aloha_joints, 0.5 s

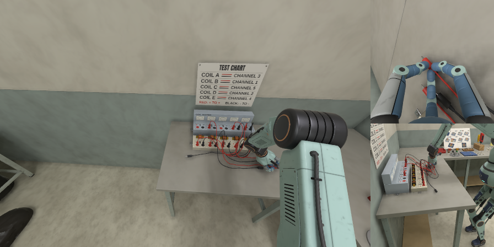R joints 12 45 98 -64 46 -44, 474 -280 15, -7 -67 -74, 7 73 -68, 7, tips 0 -16 147, 9 2 144, -9 2 144. Torso joints 282. Base. Camera 56 215 691, 75 5 -66, 6 -100 0
[0.210, 0.778, 1.705, -1.117, 0.810, -0.768, 0.05, 0.000, -0.016, 0.147, 0.009, 0.002, 0.144, -0.009, 0.002, 0.144, 0.282, 0.000, 0.000, 0.000]

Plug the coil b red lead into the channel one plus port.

[0.210, 0.778, 1.706, -1.116, 0.809, -0.768, 0.04, 0.000, -0.015, 0.147, -0.008, -0.004, 0.133, 0.007, -0.004, 0.133, 0.282, 0.000, 0.000, 0.000]
